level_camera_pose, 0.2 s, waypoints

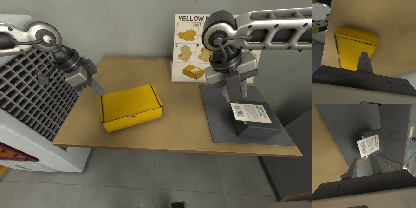R 243 283 272, 54 84 -9, 84 -54 -8, 35. L -200 323 330, 29 95 10, -33 0 94, 0. Base. Head -6 50. Camera 444, 0 77 64, 100 0 0
R561571318554584491584446492035 L450581332529595510467500594000 B500500500 E500500

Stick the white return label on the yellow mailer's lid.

R565574316563577491577436492035
